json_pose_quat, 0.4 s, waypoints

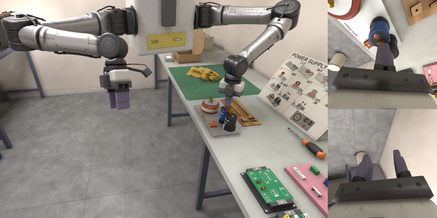R 485 -328 1109, 40 -8 -91, 90 24 37, 46. L 409 168 971, 0 0 -100, 81 59 0, 0. Base. Camera 1048 -411 1429, -79 33 -52, 38 92 0
{"right": {"position": [0.485, -0.328, 1.109], "rotation": [0.186, 0.609, 0.765, 0.094], "gripper": 0.046}, "left": {"position": [0.409, 0.168, 0.971], "rotation": [0.000, -0.451, -0.892, 0.000], "gripper": 0.000}, "base": [0.000, 0.000, 0.000]}

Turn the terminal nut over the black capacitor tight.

{"right": {"position": [0.485, -0.329, 1.110]}, "left": {"position": [0.392, 0.183, 1.031], "rotation": [0.001, -0.458, -0.889, 0.000], "gripper": 0.040}}
